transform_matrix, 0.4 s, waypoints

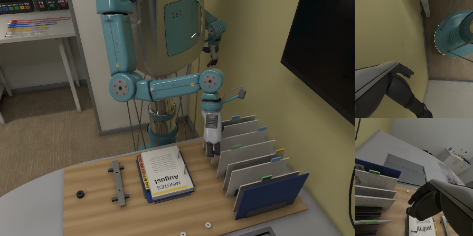R 469 -263 960, 6 21 -98, 43 -89 -17, 7, tips 15 36 124, 21 58 125, 4 58 125. L 15 318 888, -80 14 -59, -60 -29 74, 96, tips 15 12 123, 21 -106 124, 4 -106 125. Base. Camera 728 -795 1592, -47 59 -66, 77 63 2
right matrix: 0.901 0.429 0.059 0.469 0.408 -0.887 0.214 -0.263 0.144 -0.169 -0.975 0.960; gripper: 0.007; thumb: 0.015 0.036 0.124; index: 0.021 0.058 0.125; middle: 0.004 0.058 0.125
left matrix: 0.072 -0.600 -0.797 0.015 -0.946 -0.295 0.136 0.318 -0.317 0.744 -0.589 0.888; gripper: 0.096; thumb: 0.015 0.012 0.123; index: 0.021 -0.106 0.124; middle: 0.004 -0.106 0.125
base: 0.000 0.000 0.000

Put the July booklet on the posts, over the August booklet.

right matrix: 0.712 0.692 0.119 0.538 0.699 -0.715 -0.023 -0.199 0.069 0.100 -0.993 0.969
left matrix: 0.072 -0.600 -0.797 0.015 -0.946 -0.295 0.136 0.319 -0.316 0.744 -0.589 0.887
